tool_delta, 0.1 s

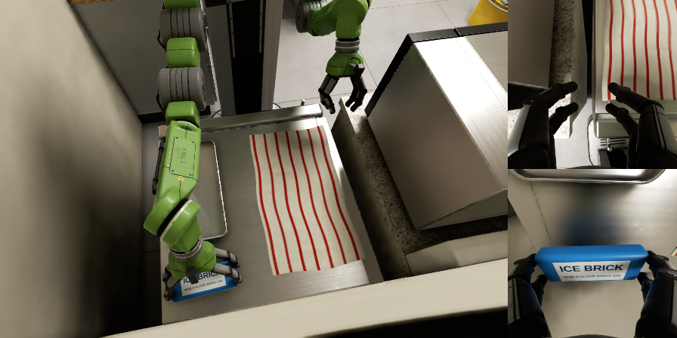R -114 694 55, 8 94 -32, 97 -1 23, 126, tips 18 -81 141, 18 80 142, -18 79 143, -18 -81 142. L 254 644 524, 7 87 -49, -99 0 -15, 44, tips 18 30 146, 18 -30 147, -18 -30 147, -18 30 147. Base. Camera 743, 0 90 44, 100 0 0

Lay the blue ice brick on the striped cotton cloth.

R519537470500500500500t500533508i500449507m500448506r500553507 L499500499500500500499t500499499i500500500m500500500r500500500 B500500500
